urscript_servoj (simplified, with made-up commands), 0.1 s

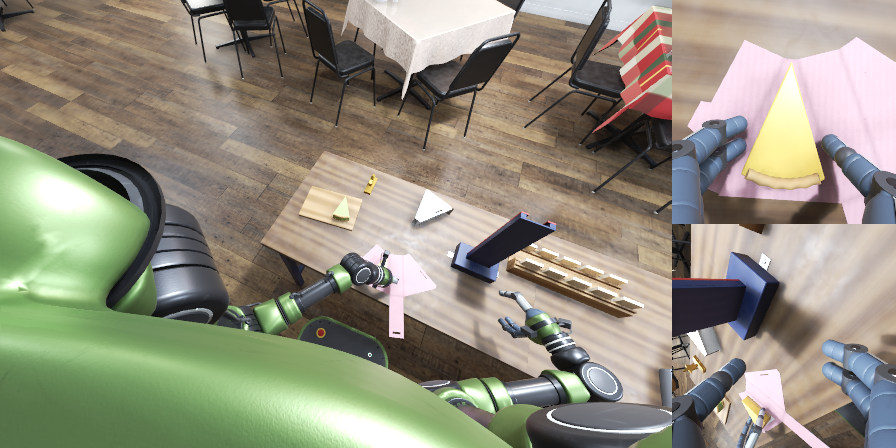R joints 60 -7 101 75 -96 92, 400 -406 875, 47 32 -82, -68 -47 -57, 71, tips 0 -45 145, 12 44 146, -12 44 146. L joints -36 -13 98 31 -48 98, 403 -25 764, 42 -3 -91, -8 -100 0, 71, tips 0 45 146, 12 -43 147, -12 -43 147. Torso joints 668. Base. Camera 91 23 1655, 43 18 -88, 38 -93 0
right: servoj([1.0494, -0.1274, 1.7636, 1.3102, -1.6669, 1.6125])
right: rq_move(111)
right: set_thumb([0.000, -0.045, 0.145])
right: set_index([0.012, 0.044, 0.146])
right: set_middle([-0.012, 0.044, 0.146])
left: servoj([-0.6213, -0.2335, 1.7107, 0.5445, -0.8349, 1.7179])
left: rq_move(111)
left: set_thumb([0.000, 0.045, 0.146])
left: set_index([0.012, -0.043, 0.147])
left: set_middle([-0.012, -0.043, 0.147])
set_torso([0.668])
set_base([0.000, 0.000, 0.0000])

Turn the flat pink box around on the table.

right: rq_move(110)
left: servoj([-0.6192, -0.2394, 1.7524, 0.5298, -0.8667, 1.7400])
left: rq_move(109)
left: set_index([0.012, -0.044, 0.147])
set_base([0.000, 0.000, -0.0002])
